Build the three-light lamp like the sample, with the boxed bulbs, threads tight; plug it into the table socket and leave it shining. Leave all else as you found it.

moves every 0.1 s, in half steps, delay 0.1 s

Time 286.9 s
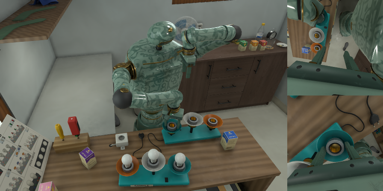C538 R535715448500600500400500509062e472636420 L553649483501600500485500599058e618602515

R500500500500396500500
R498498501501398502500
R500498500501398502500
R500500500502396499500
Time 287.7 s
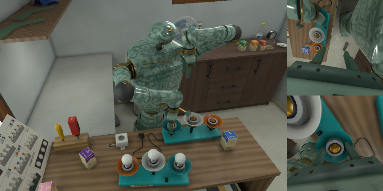C538 R535715448501600500479500402053e474629421 L553649483501600500485500599058e618602515

R500500500500598500500
R500500500500604500500
R500500500498604501495
R500498500498604501500
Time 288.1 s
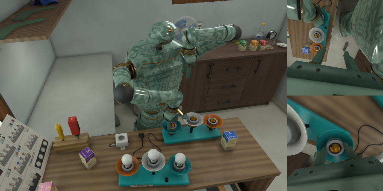C538 R535715448500600500420500439053e473633420 L553649483501600500485500599058e618603515

R500498500498604501500
R500498500498602501500
R500498500500602500500
R500498500499604498500
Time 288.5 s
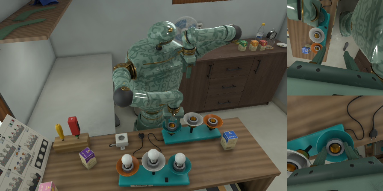C538 R535715448500600500401500513053e472638419 L553649483501600500485500599058e618602515

R500498500497604499500
R500498500498602501500
R500498500499602498500
R500498500499604498500
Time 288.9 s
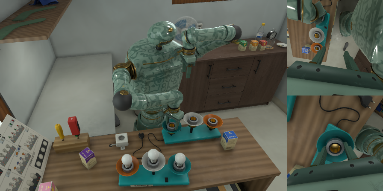C538 R535715448499600500439499579053e471643419 L553649483501600500485500599058e618602515

R500498500497604499500
R501498502498602501500
R503498501498602501500
R503498501497604499500
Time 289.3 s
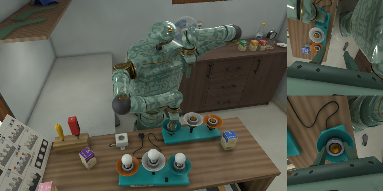C538 R534715448499600501513499599053e470648418 L553649483501600500485500599058e618602515

R503498501497602499500
R501498502497602499500
R501498502497602499500
R503498501500604500500
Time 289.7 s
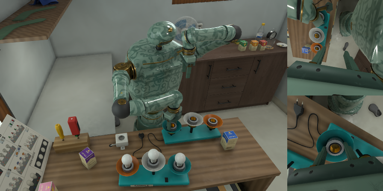C538 R534715448500600500579500561053e469654418 L553649483501600500485500599058e618603515

R503498501500604500500
R503498501500602500500e497536504
R503498501499602498500
R503498501499602498500
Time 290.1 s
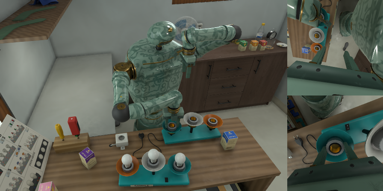C538 R534715448500600500599500487053e468662419 L553649483501600500485500599058e618602515

R503498501499602498500
R503496501499604498500
R503496501499604498500
R504496503499602498500
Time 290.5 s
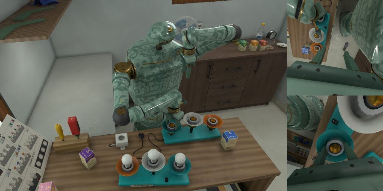C538 R534715447500600500561500421053e468669420 L553649483501600500485500599058e618602515

R504496503499602498500
R504496503499594498500
R504496503499560498500
hold
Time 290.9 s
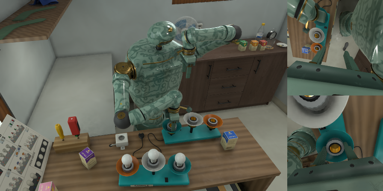C538 R534715447500600500494500400053e468674422 L553649483501600500485500599058e618602515

hold
hold
R501498502500500500500
hold
hold
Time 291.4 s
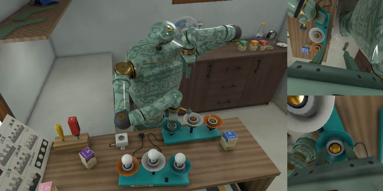C538 R534715447500600500489500401053e468675422 L553649483501600500485500599058e618602515

hold
R500500500500500500500
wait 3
R501498502500450500510
R504496503500404500509
R503496501500390500500
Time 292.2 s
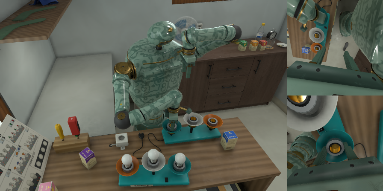C538 R534715448500600500514500401063e469671421 L553649483501600500485500599058e618602515

R500498500500390500500
R498500501502390499500
R498500501503392501500
R500498500500392500500
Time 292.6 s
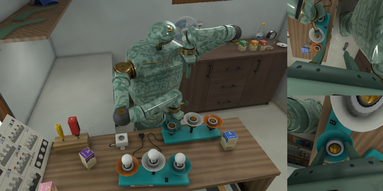C538 R535715448500600500583500444062e468663419 L553649483501600500485500599058e618602515

R501498502500390500500
R499498503500390500500
R498498501500392500500
R498498501500392500500
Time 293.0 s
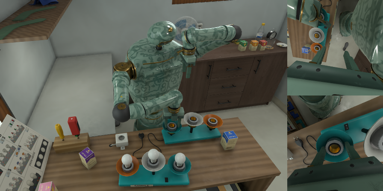C538 R535715448500600500597500524062e469656418 L553649483501600500485500599058e618602515

R500500500500390500500
R500500500501390502500
R500498500501406502487
R500498500500478500500
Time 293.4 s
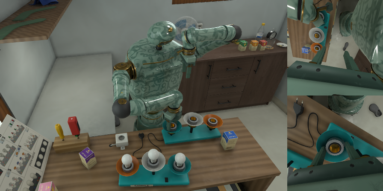C538 R535715448499600500549501587062e470649418 L553649483501600500485500599058e618602515

R498498501499556498500
R499498503499594498500
R499498503500602500495
R499498503500602500500
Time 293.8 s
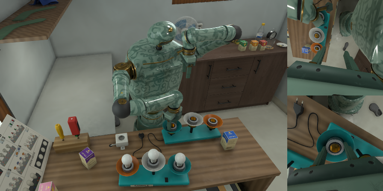C538 R535715447500600500579500562053e469654418 L553649483501600500485500599058e618602515

R502498504499600498500
R502498504499600498500
R502498504499598498500
R502498504499588498500
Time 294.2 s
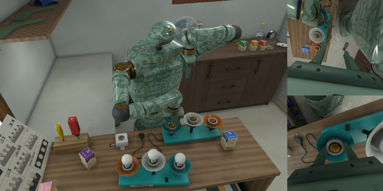C538 R534715447500600500600500490053e468660419 L553649483501600500485500599058e618602515

R502498504499576498500
R505498504501572497500
R505496504501566497500
R505496504501540497500
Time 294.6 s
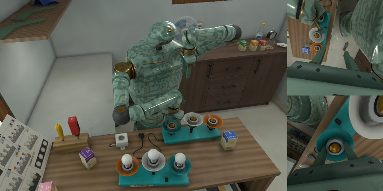C538 R534715447499600500578501438053e468665419 L553649483501600500485500599058e618602515

hold
hold
R505496504499532498500
R505496504499564498500
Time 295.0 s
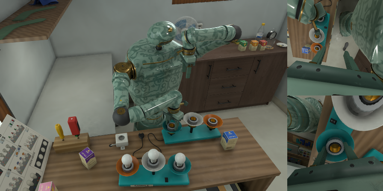C538 R534715447499600500568501427053e468666420 L553649483501600500485500599058e618602515

R506496504499576498500
R506496504498576496500
R506496504498576496500
R505496502498572496500
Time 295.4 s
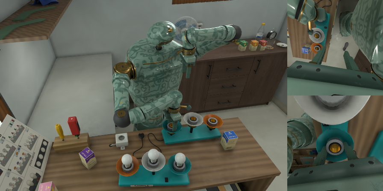C538 R534715447499600500518500402053e469671421 L553649483501600500485500599058e618602515

R505496502498546496500
hold
hold
R501498502500500500500
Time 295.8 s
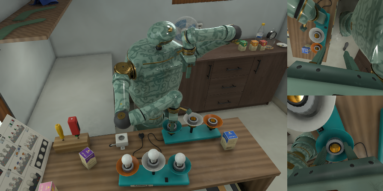C538 R534715448499600501491501400053e468673422 L553649483501600500485500599058e618602515

hold
hold
hold
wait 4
R500498500499492498510
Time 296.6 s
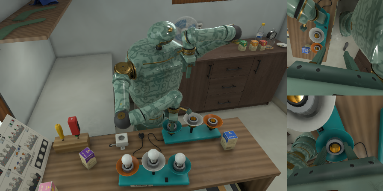C538 R534715447499600501491500400053e468673422 L553649483501600500485500599058e618602515

R503498501499456498500
R505496502499418498500
R503498501500402500500
R500498500500398500500
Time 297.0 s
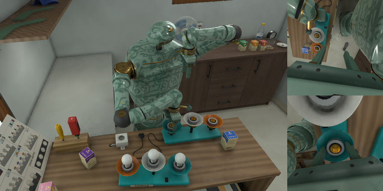C538 R535715448500600500541500409063e469668420 L553649483501600500485500599058e618602515

R498498501500398500500
R498498501500398500500
R497500499501398502500
R499500498501398502500
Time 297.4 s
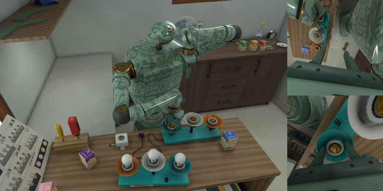C538 R535715448500600500593500464063e468661419 L553649483501600500485500599058e618602515

R500498500502398499500
R498498501502398499500
R498498501500398500500
R500498500500398500500
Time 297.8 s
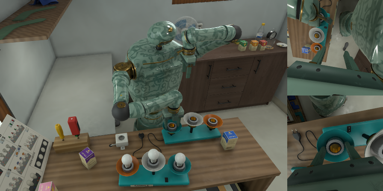C538 R534715448500600500592500540063e469654418 L553649483501600500485500599058e618602515

R500500500500398500500
R498500501500398500500
R498498501501398502500
R500498500501398502500
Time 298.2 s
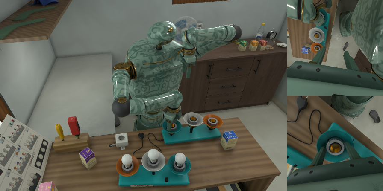C538 R534715447499600500537500593063e470648418 L553649483501600500485500599058e618602515

R500498500502398499500
R498500501502412499486
R498500501500486500500
R501498502500564500500
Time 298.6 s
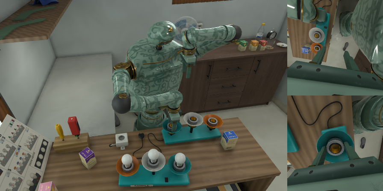C538 R534715448500600500488500599054e470645418 L553649483501600500485500599058e618602515

R500498500500602500500
R502498499497608499500
R502498499497610499492
R502498499500608500500
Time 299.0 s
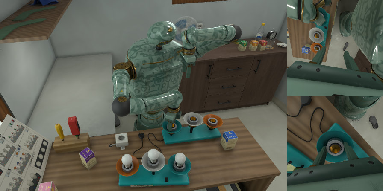C538 R535715448500600500560500580055e469650418 L553649483501600500485500599058e618602515

R498500501500596500500
R498500501498580501500
R500500500498574501500
R500500500498568501490
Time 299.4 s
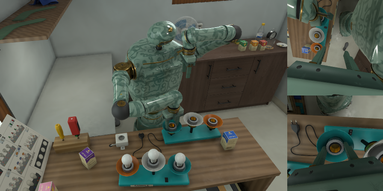C538 R534715448500600501596500529055e468655418 L553649483501600500485500599058e618602515

R500500500498544501500
R499500503500516500493
hold
hold
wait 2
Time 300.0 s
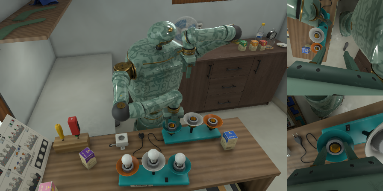C538 R534715448500600500599500512053e468657418 L553649483501600500485500599058e618602515

R500500500500504500510
hold
hold
hold
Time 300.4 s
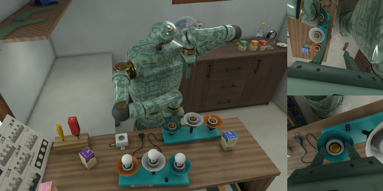C538 R534715447500600500600500510063e468657418 L553649483501600500485500599058e618602515

R498474501 L506504481500482500503
R495428498498500501500 L517510442500452500500
R475406486496498500500 L526516415501432502500
R443416466493498499500 L530520409500424500500
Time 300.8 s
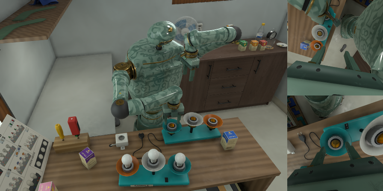C538 R532702446500600499599500510063e466649418 L557651472500600501456499590061e617604512

R415434451491498500503 L530524409499422498503
R399452443491498500500 L528524409497424499500
R393466440491498500500 L531524410498424501500
R392476438491500500500 L532526409498424501500
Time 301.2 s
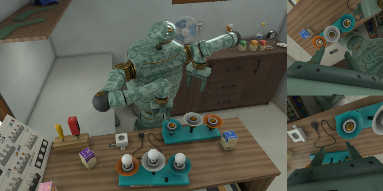C538 R512691434502600492599499512066e441641422 L564657452499600501414499551064e615608505

R390480437491500500503 L533530411499424498503
R390484437488498499500 L533532411499424498500
R390488437488498499500 L534534413497424499500
R390490437489498501500 L535538415497424499500
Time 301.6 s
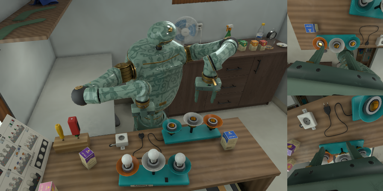C538 R488687420503599484599499513069e415642435 L571664433500600501400500496067e609614496

R390492437489498501503 L536542417497424499503
R389494436489498501500 L535546419498424501500
R389498436489498501500 L536554426500424500500
R389498436488500499500 L538562434499424498500
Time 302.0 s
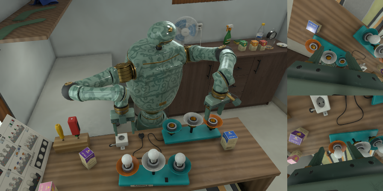C538 R465686406504597477599499514072e400647451 L579675416499600501418500442070e600624486

R389500436488500499503 L535574449497422499500
R389502436488498499500 L528584472497422499500
R389504436489498501500 L518588504499424498500
R387506436489500501500e483514533 L507584535500424500500
